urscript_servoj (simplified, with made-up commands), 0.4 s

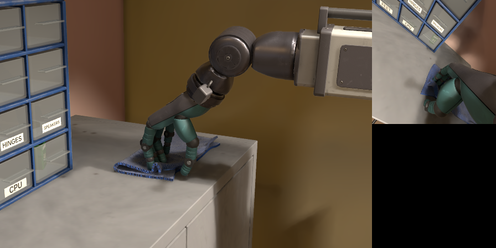R joints 47 91 10 -6 -57 11, 455 -434 20, -2 3 -100, 56 -83 -4, 47, tips 15 19 122, 21 81 122, 4 81 122, -13 77 119, -28 78 107. Torso joints 613. Camera 884 361 363, -48 -83 -28, -87 50 2
servoj([0.8143, 1.5924, 0.010, -0.1122, -0.9966, 0.1996])
rq_move(126)
set_thumb([0.015, 0.019, 0.122])
set_index([0.021, 0.081, 0.122])
set_middle([0.004, 0.081, 0.122])
set_ring([-0.013, 0.077, 0.119])
set_little([-0.028, 0.078, 0.107])
set_torso([0.613])

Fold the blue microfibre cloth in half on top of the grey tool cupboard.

servoj([0.8145, 1.6042, 0.011, -0.1108, -1.0104, 0.1976])
rq_move(138)
set_thumb([0.015, 0.022, 0.122])
set_index([0.021, 0.076, 0.123])
set_middle([0.004, 0.079, 0.122])
set_ring([-0.013, 0.073, 0.119])
set_little([-0.028, 0.075, 0.108])
